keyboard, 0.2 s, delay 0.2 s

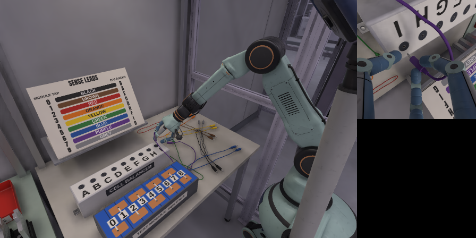R -89 589 748, -65 76 -1, -76 -65 3, 26, tips 0 -35 146, 14 6 145, -11 5 144. Base. Camera 742, 2 54 84, 100 -3 0

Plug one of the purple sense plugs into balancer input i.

> x15
